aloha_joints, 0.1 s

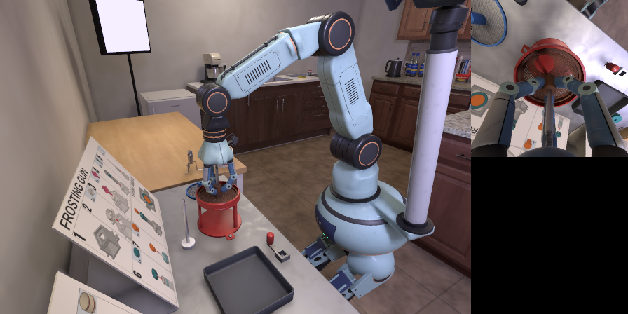R joints -10 9 100 -2 60 -96, 437 73 124, 0 0 -100, -28 96 0, 17, tips 0 -17 146, 15 9 146, -13 7 146. Torso joints 190. Base. Camera 492 681 498, -16 -89 -42, -98 18 -2
[-0.170, 0.160, 1.749, -0.041, 1.050, -1.672, 0.12, 0.000, -0.017, 0.146, 0.015, 0.009, 0.146, -0.013, 0.007, 0.146, 0.190, 0.000, 0.000, 0.000]

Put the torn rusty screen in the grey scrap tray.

[-0.170, 0.154, 1.740, -0.041, 1.065, -1.673, 0.01, 0.000, -0.009, 0.143, 0.002, 0.001, 0.140, -0.003, 0.002, 0.140, 0.190, 0.000, 0.000, 0.000]
